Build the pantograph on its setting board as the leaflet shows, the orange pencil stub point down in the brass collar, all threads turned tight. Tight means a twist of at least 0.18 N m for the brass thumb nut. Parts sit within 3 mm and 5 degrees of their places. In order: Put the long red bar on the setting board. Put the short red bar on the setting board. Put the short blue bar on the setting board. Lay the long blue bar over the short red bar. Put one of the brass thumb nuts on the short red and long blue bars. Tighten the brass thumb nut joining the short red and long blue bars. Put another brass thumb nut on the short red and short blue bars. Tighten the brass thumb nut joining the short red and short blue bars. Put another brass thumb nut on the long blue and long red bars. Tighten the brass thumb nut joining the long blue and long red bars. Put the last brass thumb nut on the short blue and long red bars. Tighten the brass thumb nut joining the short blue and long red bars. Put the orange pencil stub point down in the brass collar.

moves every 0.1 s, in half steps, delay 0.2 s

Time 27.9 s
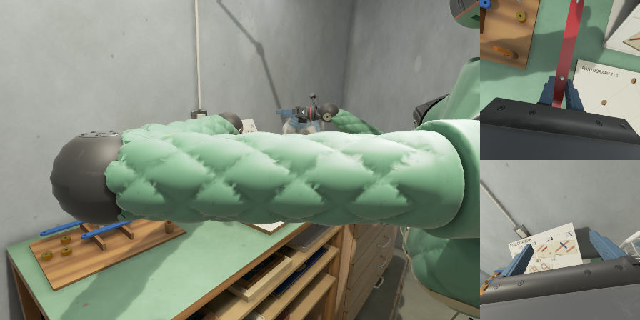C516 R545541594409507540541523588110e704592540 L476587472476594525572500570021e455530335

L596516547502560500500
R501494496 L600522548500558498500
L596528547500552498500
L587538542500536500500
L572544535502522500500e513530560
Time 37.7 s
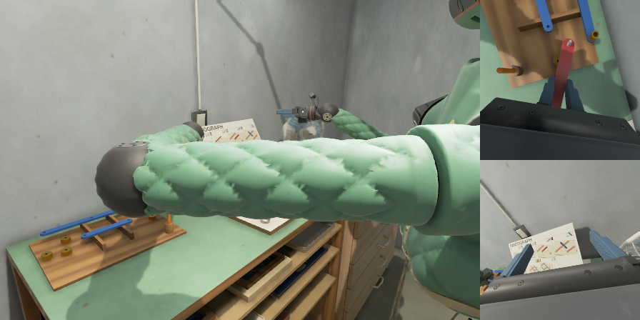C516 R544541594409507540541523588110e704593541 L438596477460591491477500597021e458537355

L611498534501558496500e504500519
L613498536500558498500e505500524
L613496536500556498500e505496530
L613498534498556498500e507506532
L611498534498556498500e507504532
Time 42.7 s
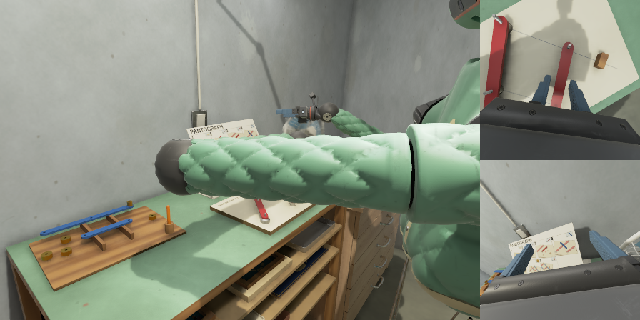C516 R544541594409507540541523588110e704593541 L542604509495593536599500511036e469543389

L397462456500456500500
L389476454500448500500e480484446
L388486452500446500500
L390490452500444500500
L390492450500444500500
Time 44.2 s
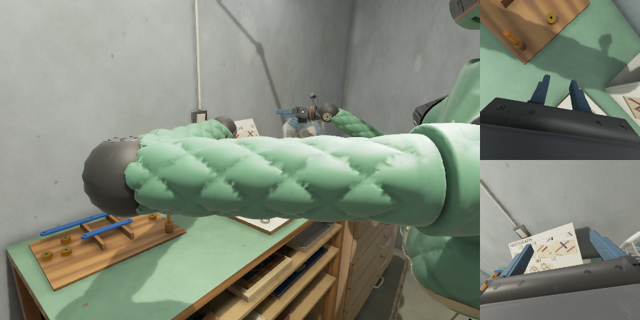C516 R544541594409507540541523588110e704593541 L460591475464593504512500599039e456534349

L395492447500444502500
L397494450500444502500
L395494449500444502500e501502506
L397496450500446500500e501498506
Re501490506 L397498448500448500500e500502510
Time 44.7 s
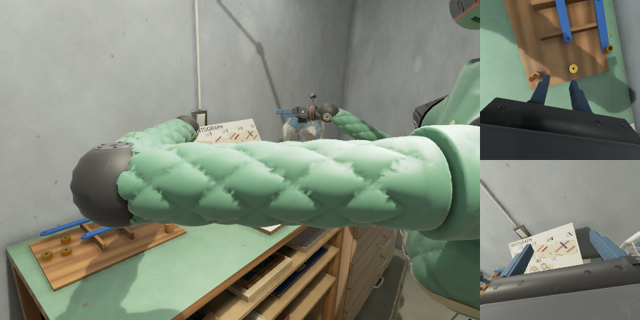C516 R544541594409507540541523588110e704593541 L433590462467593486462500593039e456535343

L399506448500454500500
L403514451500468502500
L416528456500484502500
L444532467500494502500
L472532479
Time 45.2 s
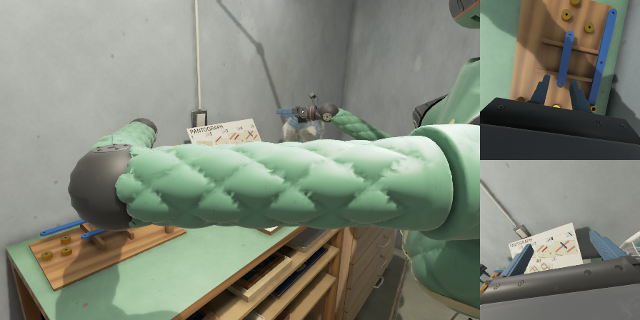C516 R544541594409507540541523588110e704592541 L407593450475593474430501572039e456536342

L492522490
L497510493
L501502496502500500500
hold
hold
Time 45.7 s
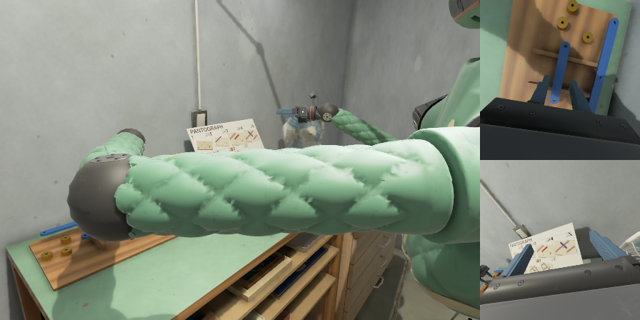C516 R545541594409507540541523588110e705592541 L401599447474593474429500571039e456539341

hold
hold
L497514493
L494528490
L491540486
L491538488
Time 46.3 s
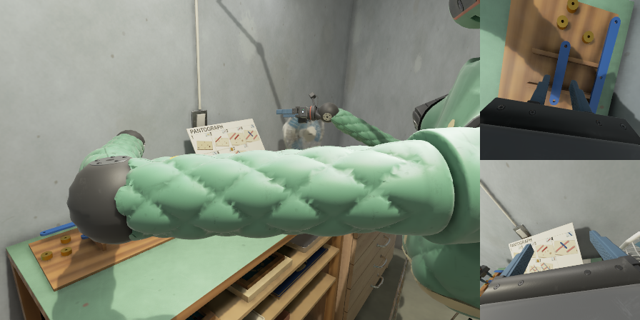C516 R545541594409507540541523588110e704592541 L400601446475593474429500571039e456539340

L492534488
L496522491
L497512493
hold
hold
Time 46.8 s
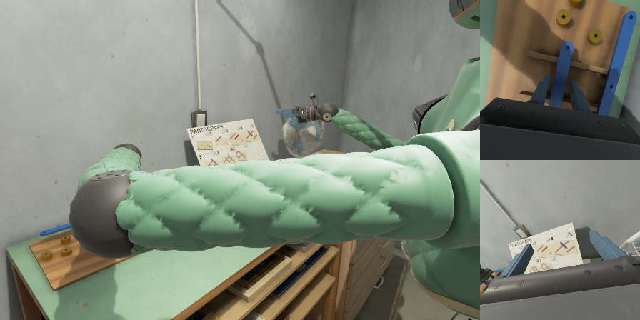C516 R544541594409507540541523588110e704592541 L398610444475593474429500571039e456544339

L503496497500500500461
hold
hold
L500496498
hold
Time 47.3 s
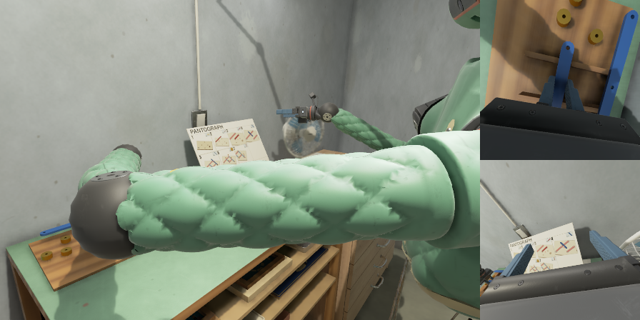C516 R544541594409507540541523588110e704592541 L398610444475593474429500571021e456544339

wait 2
L502474498
L506448499
L523422505500504500500
L544414512500506500500
L566422523500512500500
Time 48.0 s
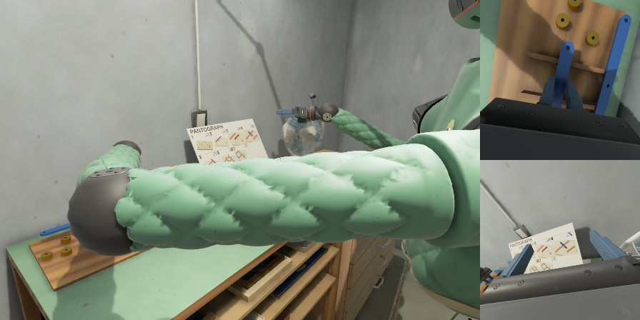C516 R544541594409507540541523588110e704592541 L398606444475593474429500571021e456542339

L584444529500516500500
L598462537500518500500
L602478538500518500500
L604492538500518498500
L606498539500520498500e502500535
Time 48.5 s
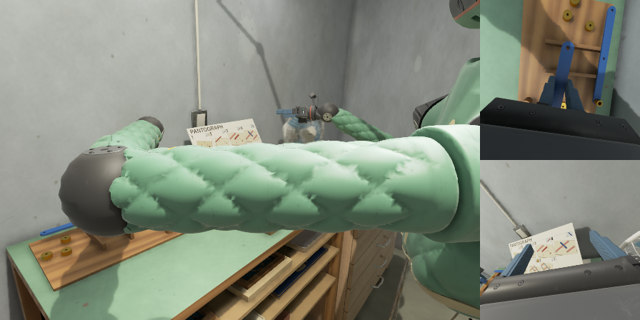C516 R545541594409507540541523588110e704592541 L416589451471593478438499578021e455535338

L608502539500520498500e503504540
L606502539500520500500
L604502538500518500500
L606502539500518500500e506502553
L606502539500520498500e506468555
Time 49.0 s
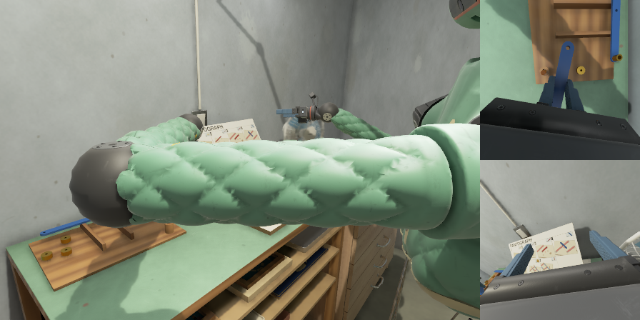C516 R544541594409507540541523588110e704592541 L442589461468593483452500588021e456535344

L604502538500520498500e507466557
L604500538500520498500
L608500539500520500500
L604500538500518500500
L604502538500518500500
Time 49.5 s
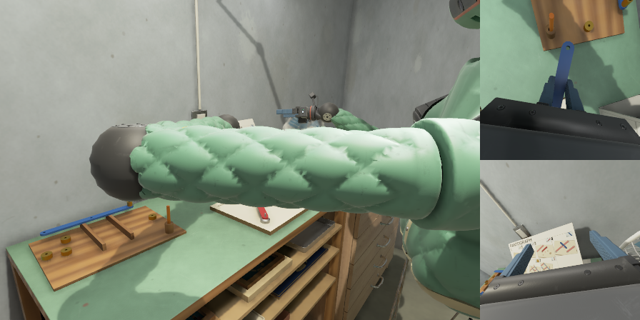C516 R545541594409507540541523588110e704592541 L470590472466593489468500595021e457530355

L604502538500520498500
L606502539500520500500
L608502539500520500500
L610504540500520500500
L608508539500518498500e531512579
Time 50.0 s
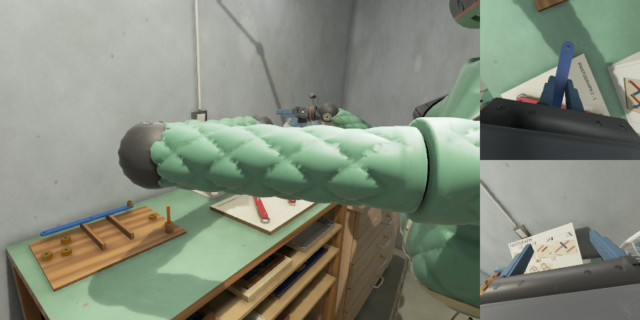C516 R544541594409507540541523588110e704592541 L496591482464593494484500599021e461532371

Re497496505 L602514538502516498500e533512579
L593526532502510500500
L580538527500506500500
L549536517
L521534505
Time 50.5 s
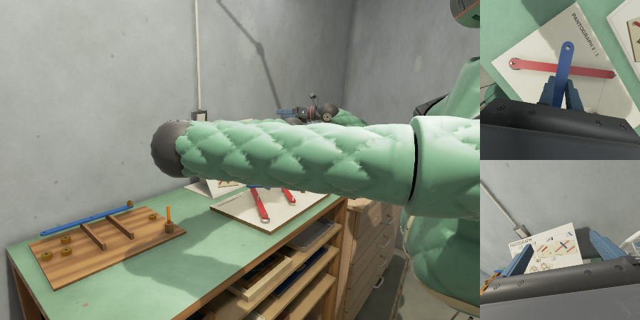C516 R545542594409507540541523588110e704592541 L522596492464593500499500600021e469534390

L503524497
L501512496
L500502498
hold
hold
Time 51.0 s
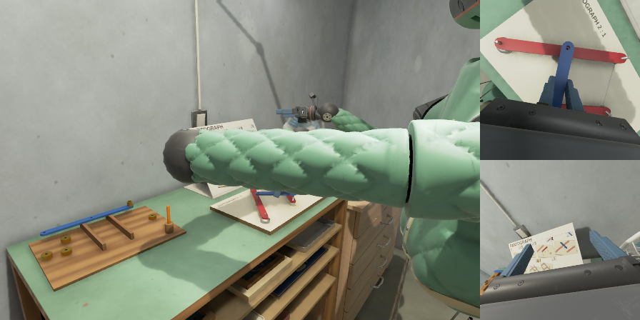C516 R544541594409507540541523588110e704592541 L529603494464593500500500600021e472539395

L500498498
hold
hold
hold
hold
hold
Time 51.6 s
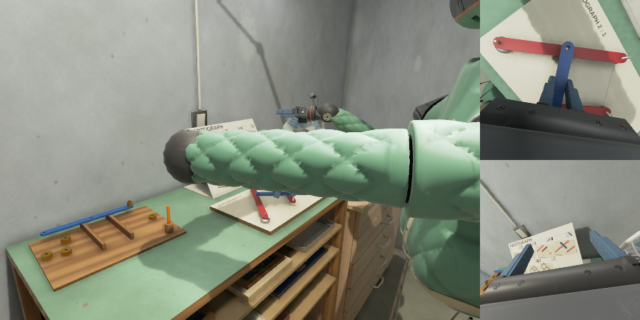C516 R544541594409507540541523588110e704592541 L529604494464593500500500600021e472539395

L501498496
L501500496
L501504496502500500500
L501504496
L501506496
L501506496
L501508496
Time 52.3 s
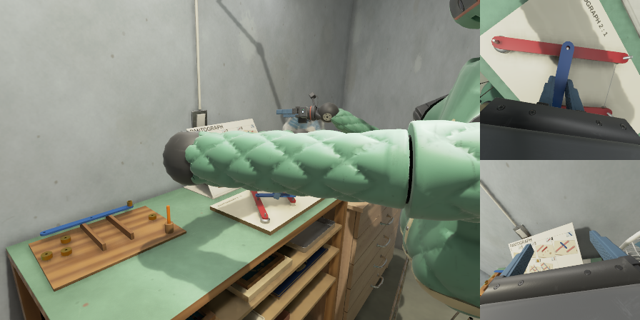C516 R544541594409507540541523588110e704592541 L529605494464593501500499600021e472540394

L500508498
L502508498
L502508498
L503508497
L501506496
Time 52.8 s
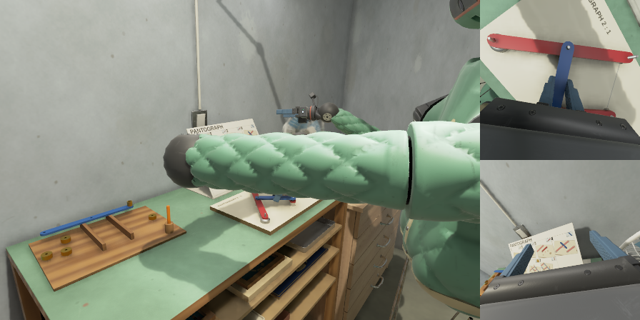C516 R544541594409507540541523588110e704592541 L529608494464593501500499600021e472541394

hold
hold
L500498498500500500515
hold
hold
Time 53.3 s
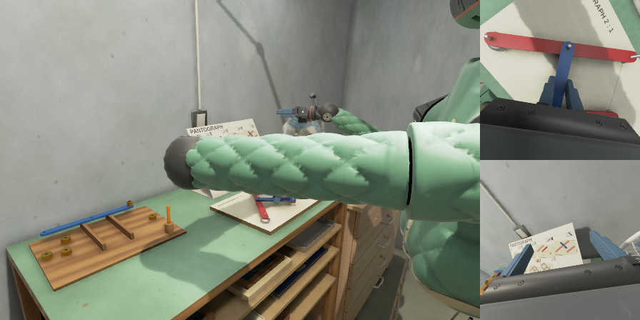C516 R545541594409507540541523588110e704592541 L529609494464593501500499600021e472542394

hold
hold
hold
L499472496
L491448494
L462436487500498500503
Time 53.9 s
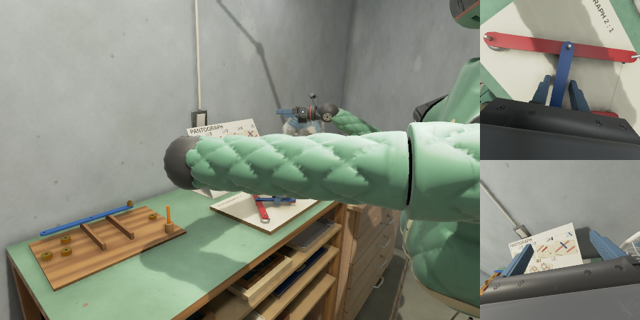C516 R544541594409507540541523588110e704592541 L529609494464593500500500600036e472542394

L433440478500494500500
L408450471502490500500
L399468467504486501500
L391480467504484501500
L389486466504482501500
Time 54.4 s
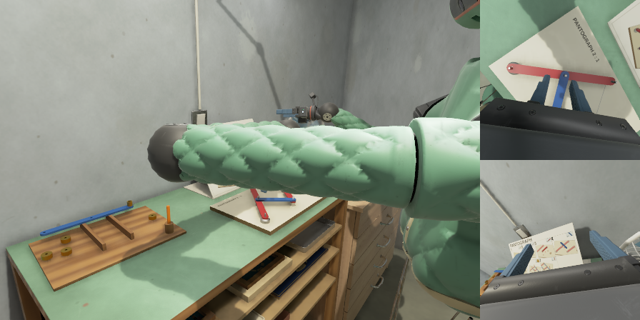C516 R544541594409507540541523588110e704592541 L514596490464593499495499600039e467535386

L389490466504482501500
L391492465504482501500
L391492465504482501500
L391494465504482501500e487494450
L389492466504480501500
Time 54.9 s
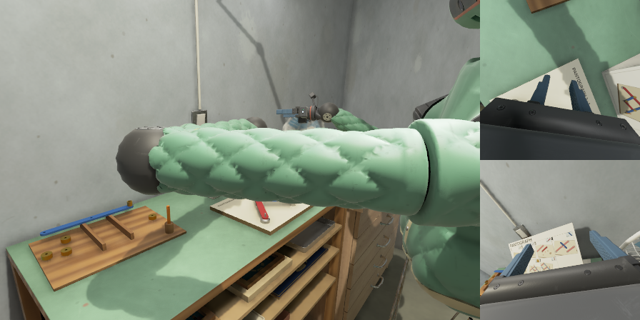C516 R544541594409507540541523588110e704592541 L486593482464593497480495598039e460533367

L391492467504482501500
L389492466506482501500
L391494465506482501500
L393494465504482501500
L391494467503482503500
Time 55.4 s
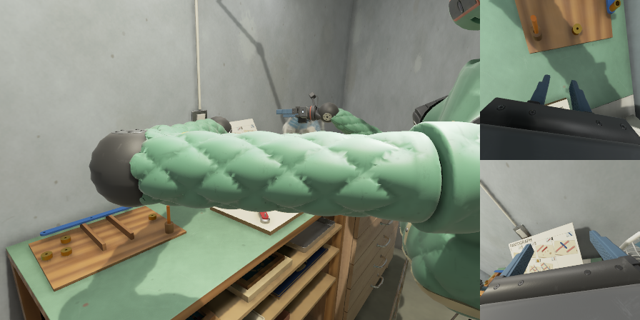C516 R544541594409507540541523588110e704592541 L457592474465593495464492593039e457532353

L391492467503482503500
L389492464503482503500
L389492464505482503500e499496487
L389494464505480503500e501498496
Re495492505 L391492467503482503500
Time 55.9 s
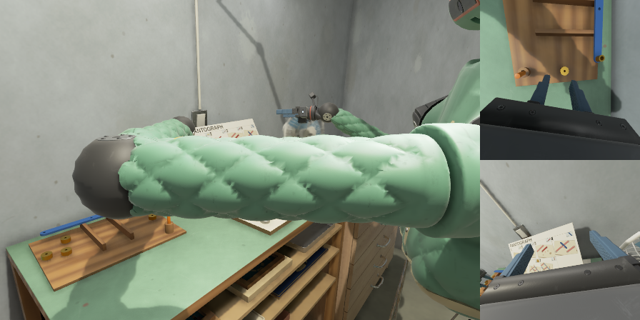C516 R544541594409507540541523588110e704592541 L429591466465593492450489586039e456533345

L391494465503482503500
L391498465503482503500
L389492466505482503500
L393498467503484503500e504500526
Re497498505 L395506466503486505500
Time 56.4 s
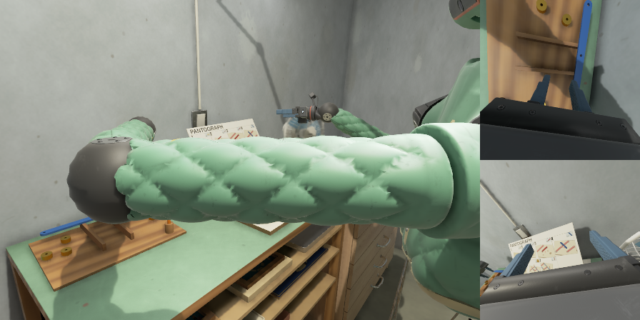C516 R544541594409507540541523588110e704592541 L400590458465593489437485576039e456533342

L399514467501490504500
L414530472502494502500
L439528482
L470530487
L491522494
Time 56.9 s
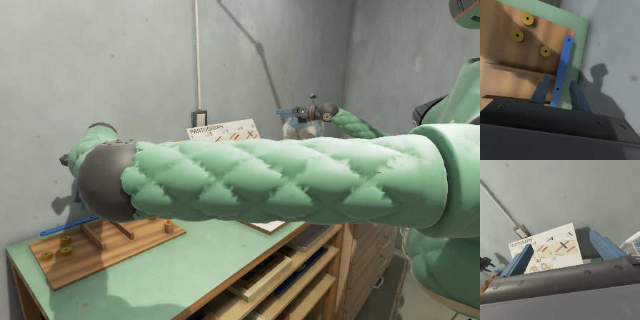C516 R544541594409507540541523588110e704592541 L374595451465593487430483569039e456535347

L499510496
hold
L502500498
hold
hold
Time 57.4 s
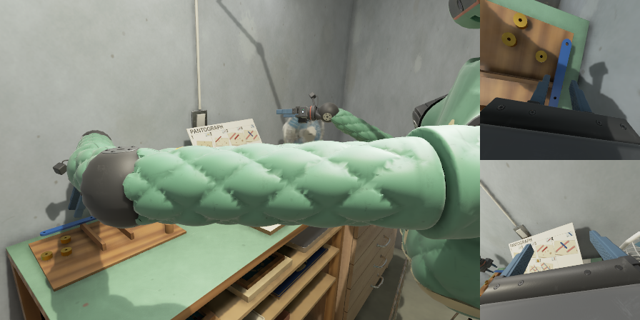C516 R545541594409507540541523588110e704592540 L372599450464593487430482569039e456537348

L500496498
hold
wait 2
L495512495500502500500
L490528491
L486540491
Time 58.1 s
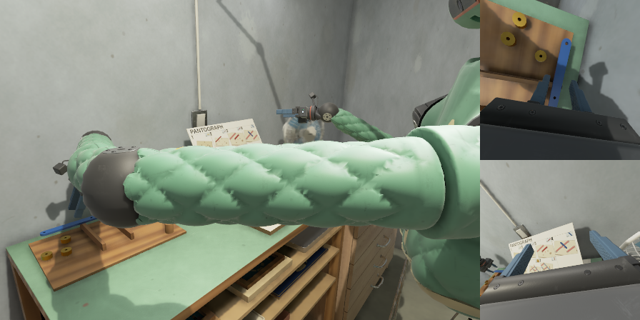C516 R544541594409507540541523588110e704592541 L372600450464592487430482569039e457538348

L486538491
L488532491
L492524492500500500500
L497510495
hold
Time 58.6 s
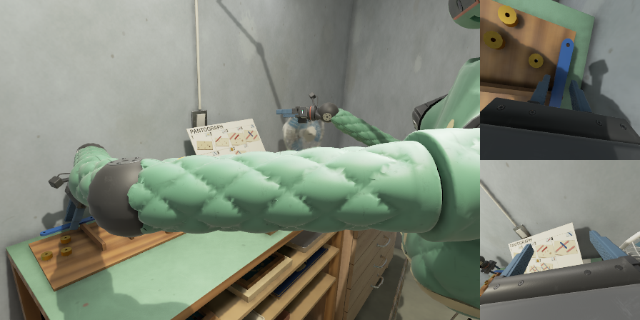C516 R544541594409507540541523588110e704592541 L368609449464593487430483570039e457542350

L501496496
L501496496500500500461
hold
hold
hold
hold
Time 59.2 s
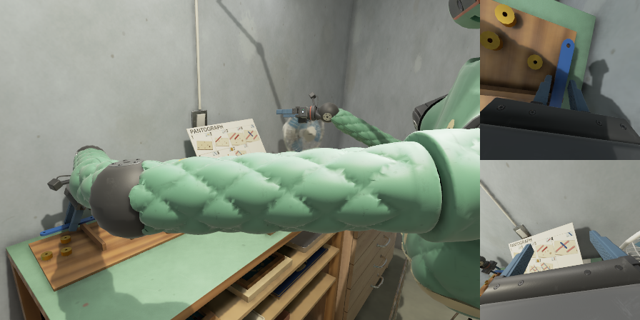C516 R544541594409507540541523588110e704592540 L367610449464593487431483570022e457543350

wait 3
L509476496
L522454495
L550442507500502500500
L579448524500506500500e497476495
L598462539500510498500e500484500
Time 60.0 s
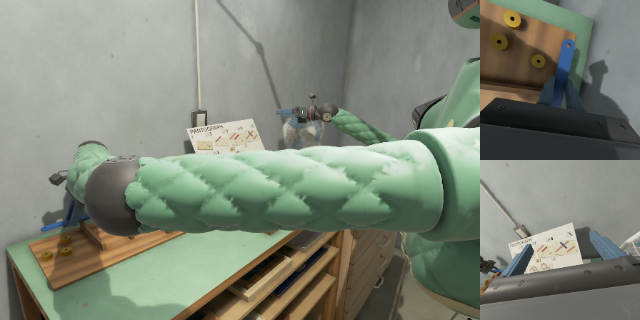C516 R544541594409507540541523588110e704592540 L370605448464592487431483570021e457541348

L604474547500512498500e500488510
L605486551500514498500e502502517
L605492553500516498500e503508523
L607492553500518498500e502502525
L607494551500518500500
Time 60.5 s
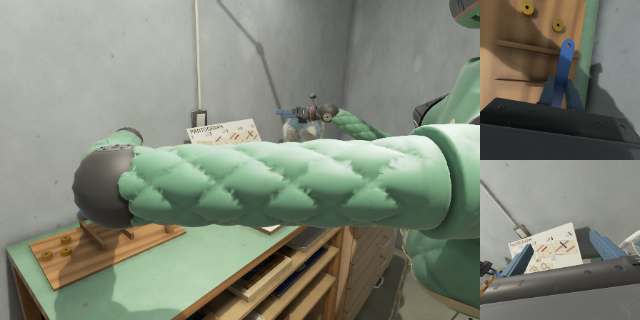C516 R545541594409507540541523588110e705592540 L395598459463592491438483577021e456536344

L607494551500516500500
L603488552500516498500
L603494552500516498500
L607494553500518500500
L603494550500516500500
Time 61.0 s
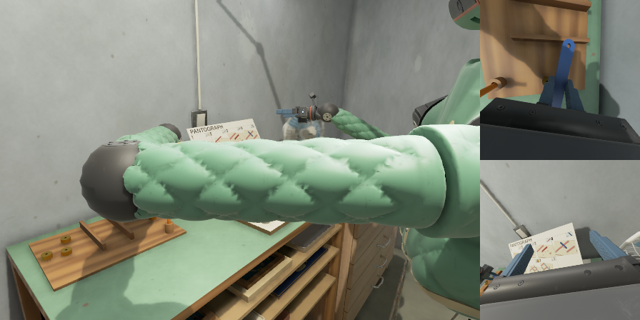C516 R544541594409507540541523588110e704592541 L422597473462593497450483585021e456535348

L603492550500516498500
L603492550500516498500
L603494550500518500500
L605494551500518500500e515502561
L607494551500518500500e517500568
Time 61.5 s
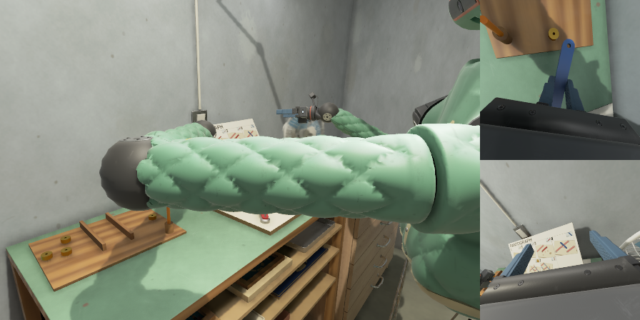C516 R544541594409507540541523588110e704592541 L448596487462593502463483591021e458536358

L603492550500516498500e519504568
L607494553500516498500e521508568
L605490553500516500500e523504569
L603492550500516500500e525504569
L607492551500518500500e529506572
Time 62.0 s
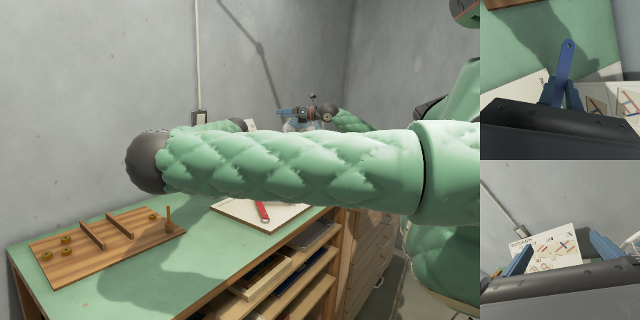C516 R544541594409507540541523588110e704592541 L475595500463593508477483596021e462536372

L607494551502518498500e532508575
L607492551502518498500
L607496551500516500500
L603498550500514500500
L605506551500512500500
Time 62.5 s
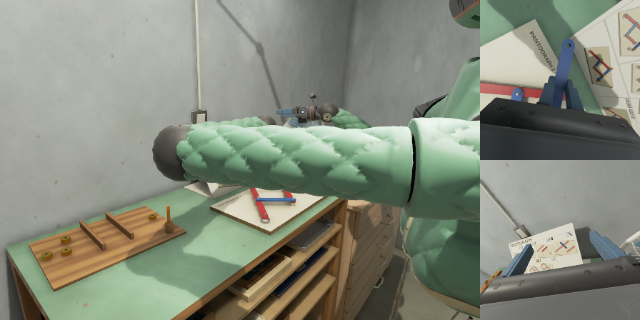C516 R545541594409507540541523588110e704592541 L501594514465593513492483598021e469536389

L594518544502508500500
L582530537502506500500
L548536521
L521534507
L504522499
